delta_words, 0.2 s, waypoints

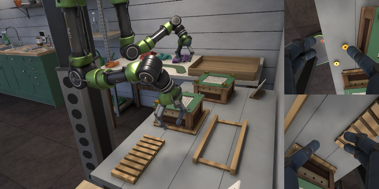R 67 431 679, -3 100 -1, -96 -3 -28, 41, tips 0 -30 146, 12 29 146, -12 29 147. L 243 362 1326, 0 100 0, 70 0 -71, 53, tips 0 36 146, 12 -35 147, -12 -35 147. Base. Camera 565, -4 40 91, 99 10 0

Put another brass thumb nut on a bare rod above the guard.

R right 12 down 18 near 74 cw 7t500500500i500501500m500500500 L right 0 close 1t500500500i500500500m500500500 B500500500
